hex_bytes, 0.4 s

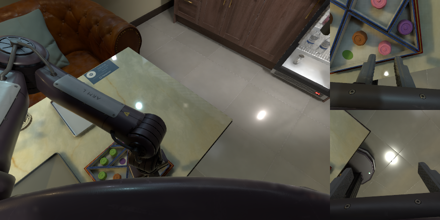R 427 212 344, 0 100 1, 100 0 3, 110. L -50 600 107, 0 100 0, 89 0 46, 31. Base. Camera 696, 0 86 52, 100 0 0

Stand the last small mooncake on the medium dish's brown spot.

8008008008008008000008008017DD8078017FEB7F800800800
